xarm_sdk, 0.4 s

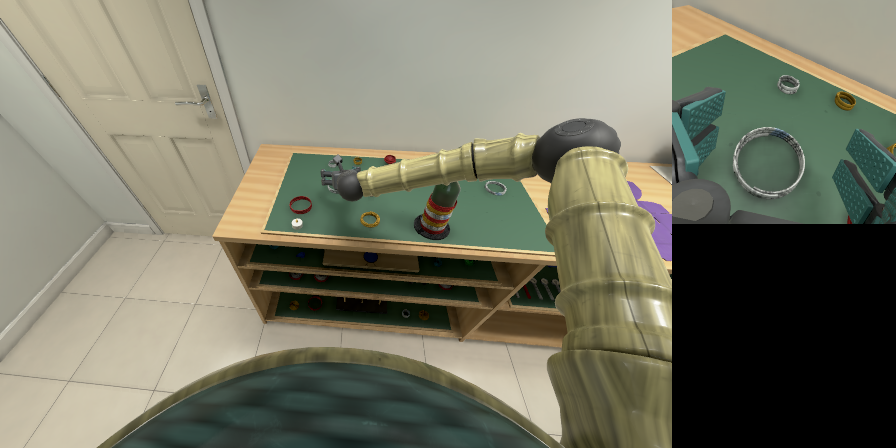R 922 61 87, 86 22 -46, 25 -97 0, 104. Base. Camera 129 6 687, 67 6 -74, 8 -100 0
arm.set_servo_cartesian([922.5, 60.7, 87.1, -179.5, -62.3, 14.0])
arm.set_gripper_position(786)
base.move(0.0, 0.0, 0.0)

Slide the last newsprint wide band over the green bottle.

arm.set_servo_cartesian([932.4, 63.5, 75.9, -179.5, -62.3, 14.0])
